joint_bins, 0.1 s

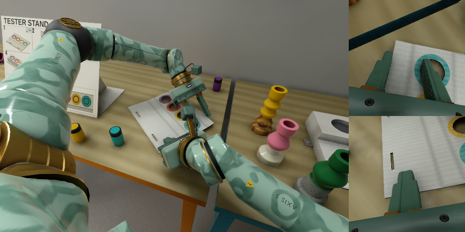R joints 83 -13 -87 90 -150 55 12, 393 310 18, 13 80 -58, 99 -15 1, 0. L joints -51 117 45 84 -45 78 -133, 541 315 26, -2 -75 -66, -98 16 -14, 41. Torso joints 173. Base. Head 49 41. Camera 199 62 392, 50 57 -66, 75 -66 0

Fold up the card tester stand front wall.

128 128 128 128 128 128 128 0 133 116 130 140 127 117 125 88 128 128 128 128 128 128
